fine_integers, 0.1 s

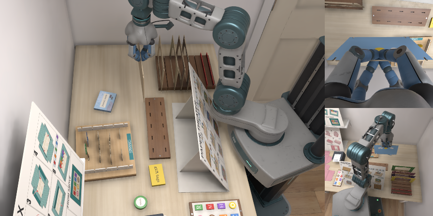R 434 -356 1118, 0 0 -100, 87 49 0, 3, tips 0 -11 157, 11 0 157, 0 11 157, -11 0 157. Base. Camera 776 471 2017, -29 -52 -80, -91 40 7
43361,-35614,111819,-15894,-27084,50,306,0,-1061,15687,1090,0,15660,0,1145,15710,-1146,0,15707,0,0,0

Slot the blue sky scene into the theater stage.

48687,-33410,111566,-15809,-27358,35,0,0,898,14489,-1591,0,13779,0,-1629,13827,1634,0,13821,11,0,4
